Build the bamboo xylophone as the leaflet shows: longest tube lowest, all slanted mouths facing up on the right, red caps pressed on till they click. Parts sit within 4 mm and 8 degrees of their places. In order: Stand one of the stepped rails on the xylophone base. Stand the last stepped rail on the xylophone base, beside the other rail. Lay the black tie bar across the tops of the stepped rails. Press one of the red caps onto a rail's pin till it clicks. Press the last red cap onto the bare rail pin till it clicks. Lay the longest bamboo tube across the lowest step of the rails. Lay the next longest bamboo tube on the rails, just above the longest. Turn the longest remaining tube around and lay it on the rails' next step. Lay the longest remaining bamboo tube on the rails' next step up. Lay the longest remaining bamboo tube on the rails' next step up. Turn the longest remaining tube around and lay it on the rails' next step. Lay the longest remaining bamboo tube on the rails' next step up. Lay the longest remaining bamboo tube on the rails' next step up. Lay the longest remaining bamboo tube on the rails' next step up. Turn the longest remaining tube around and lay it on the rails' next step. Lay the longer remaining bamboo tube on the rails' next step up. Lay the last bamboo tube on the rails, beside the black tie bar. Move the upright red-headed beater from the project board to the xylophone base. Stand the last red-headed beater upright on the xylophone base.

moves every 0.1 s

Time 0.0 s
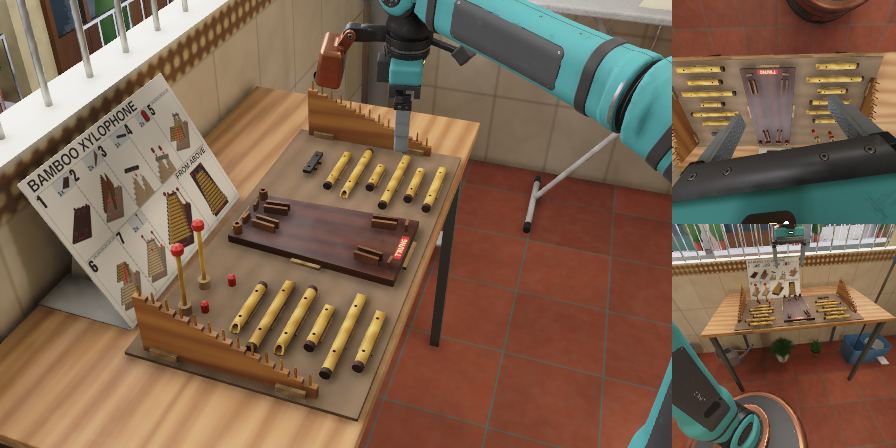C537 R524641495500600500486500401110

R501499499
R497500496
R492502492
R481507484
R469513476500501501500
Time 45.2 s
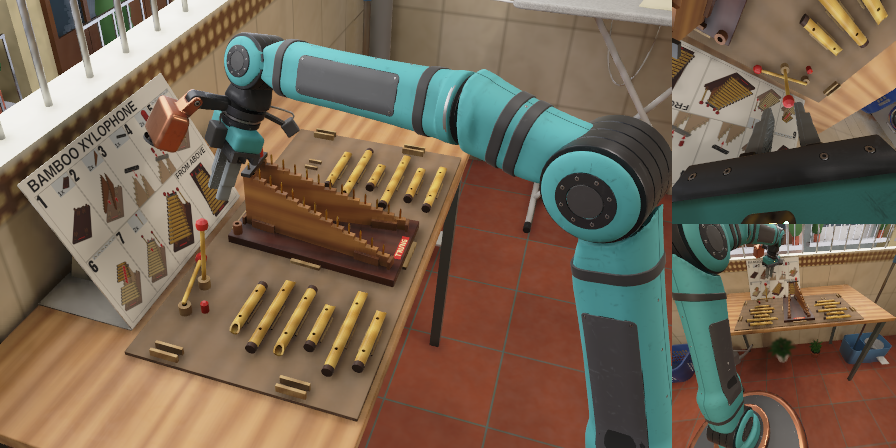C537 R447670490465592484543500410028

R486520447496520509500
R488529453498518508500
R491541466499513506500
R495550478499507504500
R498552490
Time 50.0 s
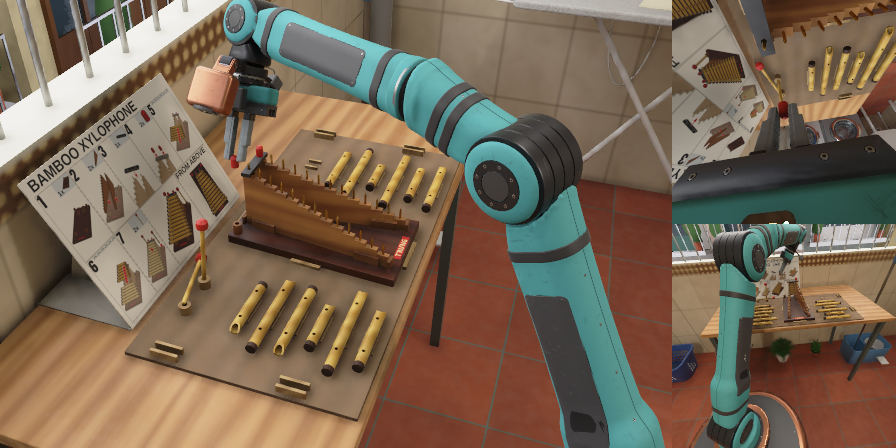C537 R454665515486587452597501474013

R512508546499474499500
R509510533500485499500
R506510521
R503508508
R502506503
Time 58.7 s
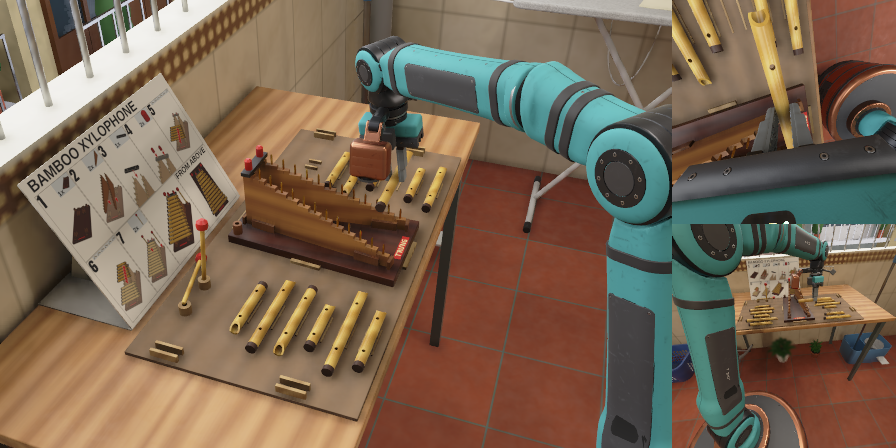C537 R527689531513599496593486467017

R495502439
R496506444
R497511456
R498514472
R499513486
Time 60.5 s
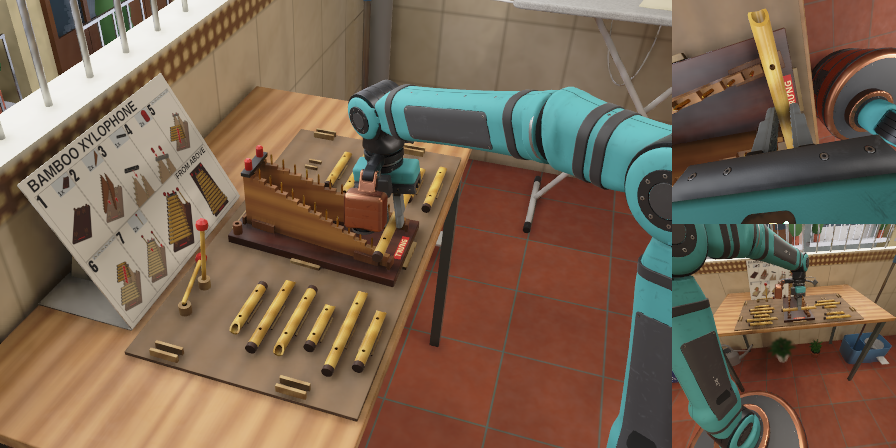C537 R524699510515599495593484468017

R500509499
R500508499
R501506499
R501503499
R501501499
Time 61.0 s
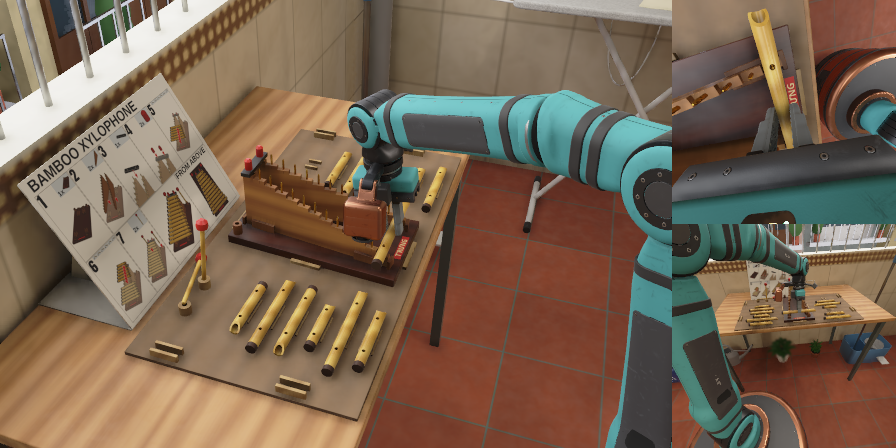C537 R524704510515599495593484468017

hold
hold
R501499499500500500510
R501499499501500500508
hold
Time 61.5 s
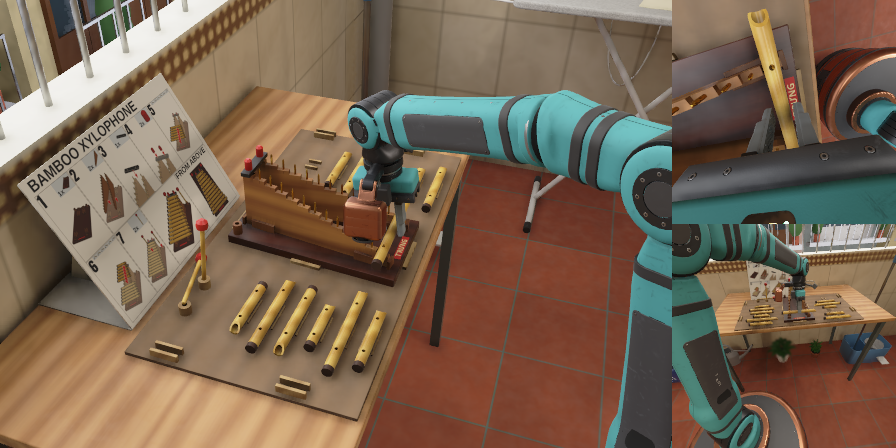C537 R524704510515599495593484468025

hold
R500495499500500500500
R500488498
R498479492
R495472482
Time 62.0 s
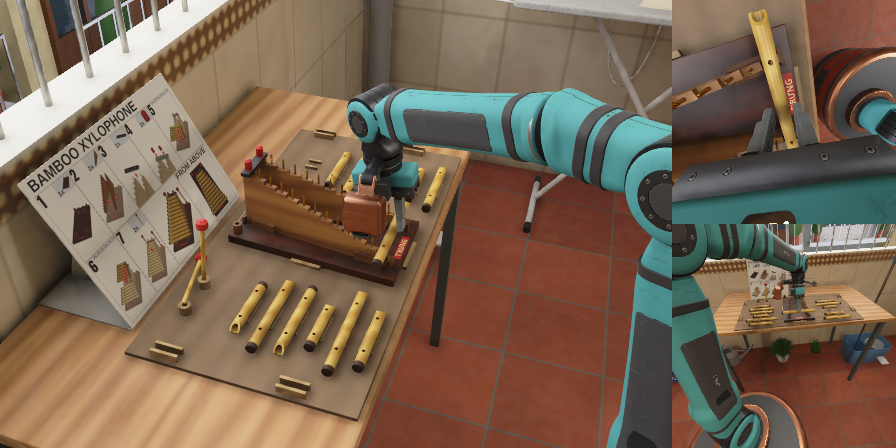C537 R524699508515599495593484467025

R489473469
R484480457
R481490449500500500507
R479497445500500501500
R479502444
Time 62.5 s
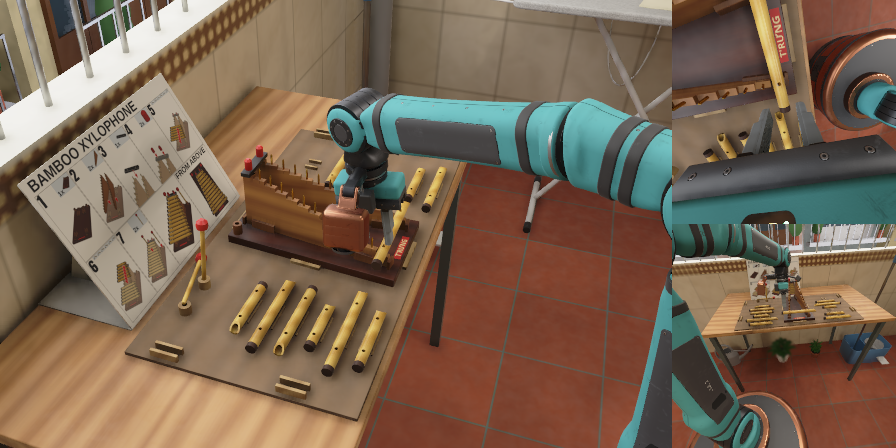C537 R515693487515599496593485467032

R479504444
R480507445499501502500
R479510445
R481514449
R484517456
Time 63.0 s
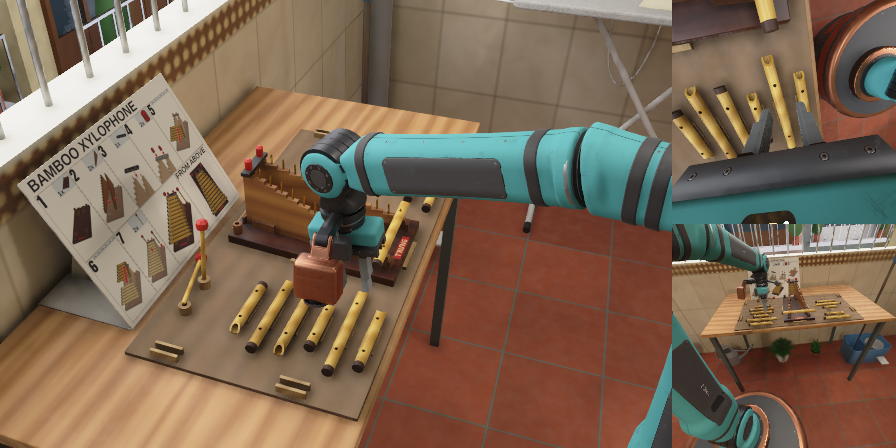C537 R505698463514599496593486467032

R489518468
R493517480
R497514490
R499510496
R500505498
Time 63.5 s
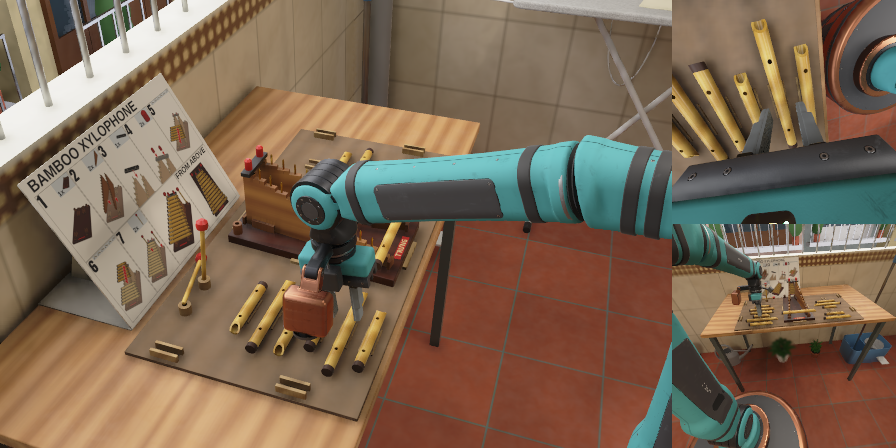C537 R502705456513599495593486467032

R501502499
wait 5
R501499500
hold
hold
hold
R501506502501499501500
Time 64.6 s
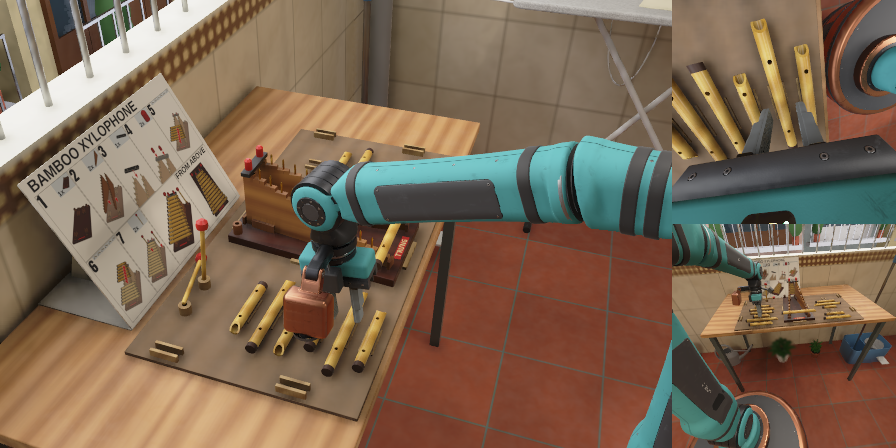C537 R502705456513599495593486467032

R502514503501499503500
R502518503
R502517502501500502500
R501513501
R500509500
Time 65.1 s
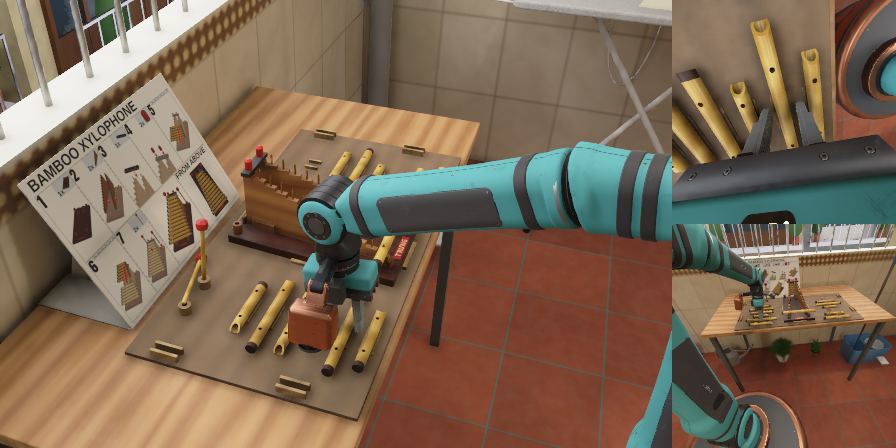C537 R502713457510599497594489467032

hold
hold
hold
R501499499500500500468
hold
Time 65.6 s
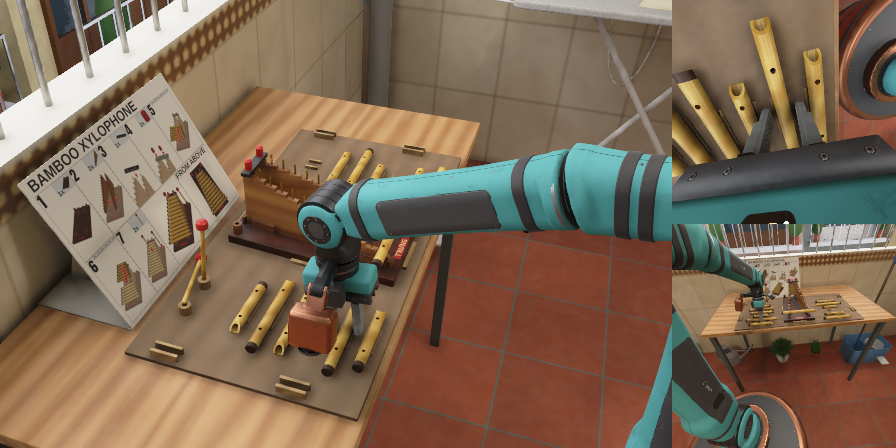C537 R502714457510599497594489467020

hold
hold
R501494499
R501486500
R502472503
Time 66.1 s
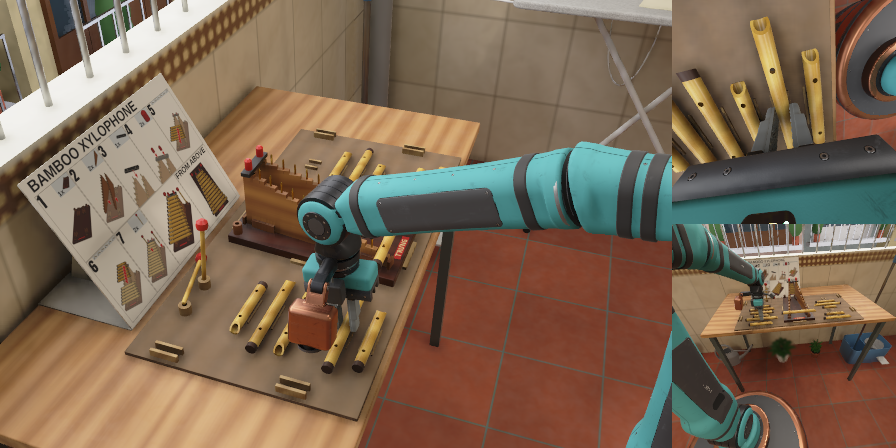C537 R502711457510599497594489467017

R504458510
R507451521
R510452533
R513461544
R515470551500500499500
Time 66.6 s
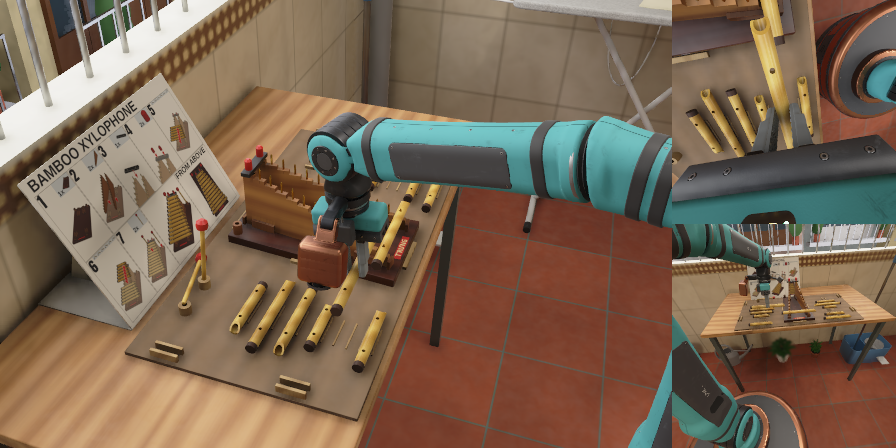C537 R507691471510599496594490468017

R517478556500500498500
R518484558
R518490560500501498500
R518495560501501498500
R517503557
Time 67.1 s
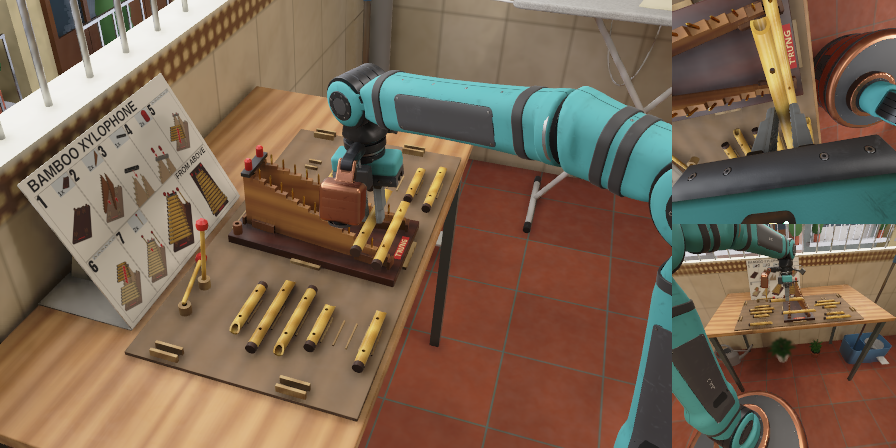C537 R515686499512599495593487467017

R515511550
R512517538
R507520522500500499500
R504517509
R502512502
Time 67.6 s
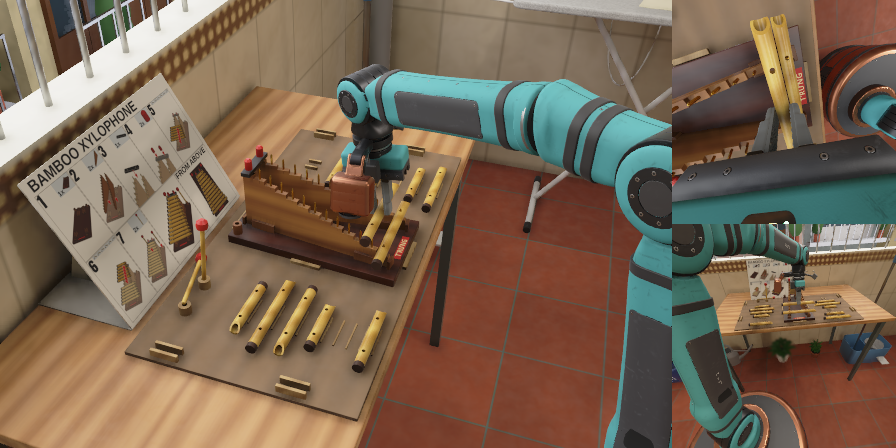C537 R519693512513599495593486467017

R501506500
hold
hold
hold
R501500499501500501500
R501501499
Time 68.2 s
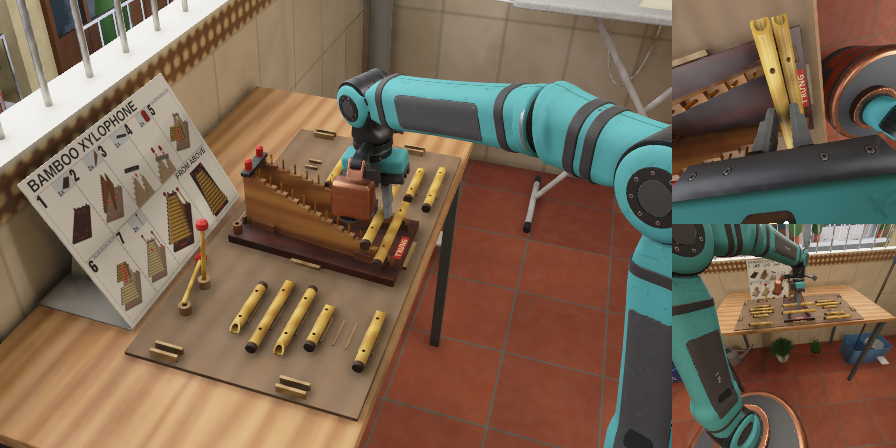C537 R519695512513599496593487467017

R501503499501500501500
R501505499
R501508499
R501509499
R500509499
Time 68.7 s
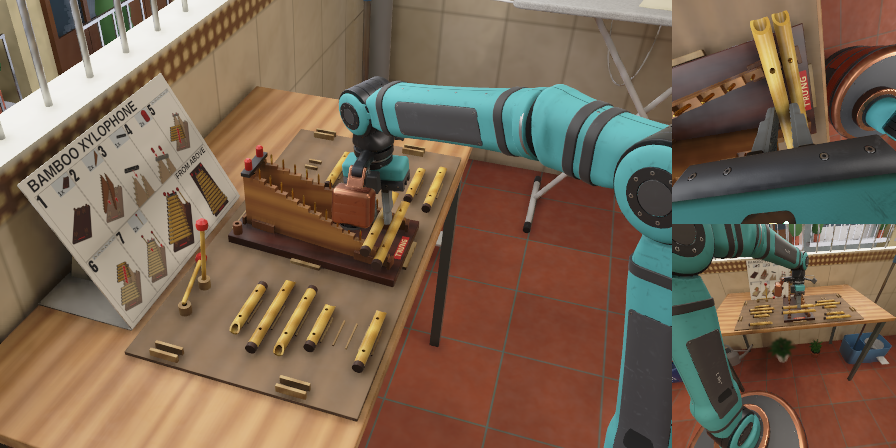C537 R519699512512599496593487467017

R500508499
R501506499
R501503499
hold
hold
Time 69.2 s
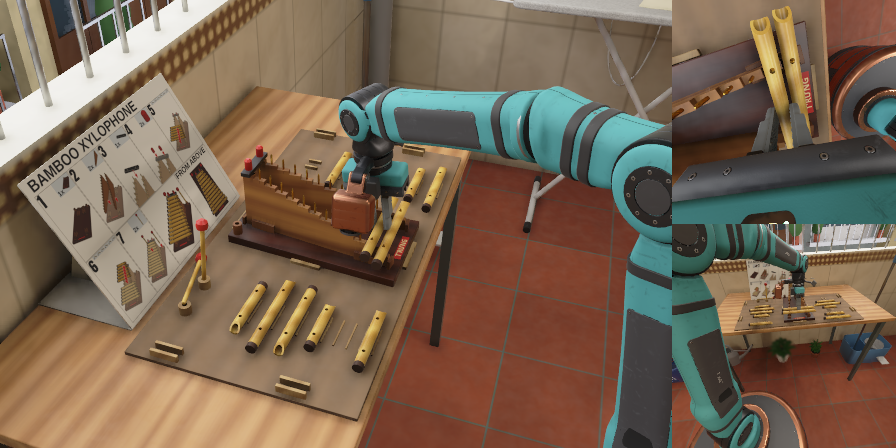C537 R519701512512599496593487467017

R501499499500500500510
R501499499500500500508
R501498500
R501490500
R500481502
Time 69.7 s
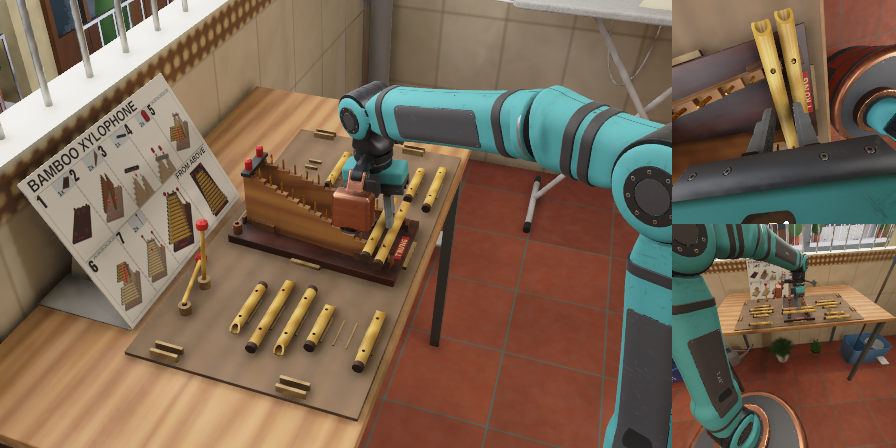C537 R519700512512599496593487467025

R499471511
R498467523
R495474540501500502500
R493486552501500504507
R492499560502500507500
